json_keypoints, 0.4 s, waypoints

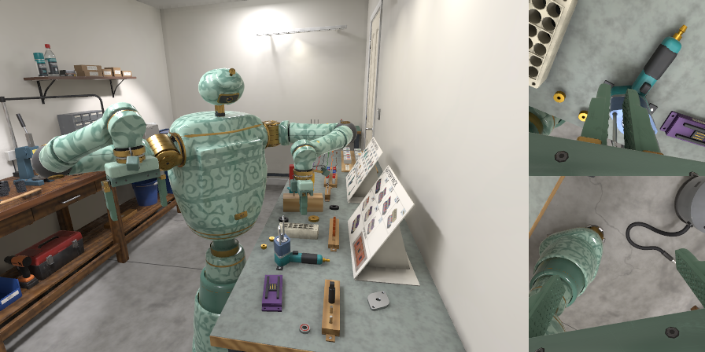R 328 -413 325, 0 1 -100, 0 -100 -1, 110. L 362 126 165, 1 -2 -100, 82 -57 2, 14. Base. Camera 1080 -610 613, -75 59 -29, 63 78 -4
{"right": {"points": [328.6, -413.6, 445.2, 328.5, -348.0, 325.5, 328.4, -477.9, 324.8]}, "left": {"points": [360.6, 128.3, 284.9, 375.5, 116.5, 165.2, 347.6, 136.0, 164.6]}, "base": [0.0, 0.0, 0.000]}

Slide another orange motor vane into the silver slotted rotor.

{"right": {"points": [328.6, -413.4, 445.2, 328.5, -347.9, 325.4, 328.5, -477.9, 324.9]}, "left": {"points": [379.5, 268.7, 199.2, 390.8, 254.2, 79.4, 369.8, 280.9, 79.0]}, "base": [0.1, 0.0, 0.000]}
